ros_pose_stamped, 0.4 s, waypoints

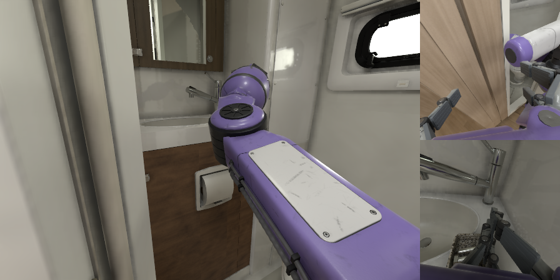R 938 -530 66, 86 -26 -43, -29 -96 1, 0. L 306 226 132, 55 -70 -45, -78 -62 0, 128. Camera 259 -45 129, 84 -47 -26, -48 -88 0
right_pose: {position: {x: 0.9381, y: -0.5298, z: 0.0662}, orientation: {x: 0.837, y: -0.121, z: 0.528, w: 0.080}}
right_gripper: {position: 0.0000}
left_pose: {position: {x: 0.3062, y: 0.2259, z: 0.1319}, orientation: {x: 0.768, y: -0.370, z: 0.471, w: 0.228}}
left_gripper: {position: 0.1280}

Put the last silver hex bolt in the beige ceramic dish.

right_pose: {position: {x: 0.9615, y: -0.5594, z: 0.0657}, orientation: {x: 0.814, y: -0.157, z: 0.548, w: 0.107}}
right_gripper: {position: 0.0003}
left_pose: {position: {x: 0.3062, y: 0.2262, z: 0.1319}, orientation: {x: 0.768, y: -0.370, z: 0.471, w: 0.228}}
